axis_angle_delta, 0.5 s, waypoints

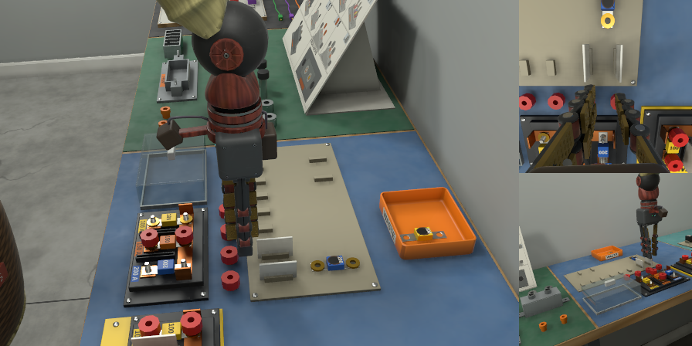R 568 54 77, -1 0 -100, 27 -96 0, 25. Camera 696 -511 583, -15 81 -57, 99 15 -4

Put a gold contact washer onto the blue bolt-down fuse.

position: 9.4 1.8 -1.5; rotation: 0.02 -0.16 0.99 1.8
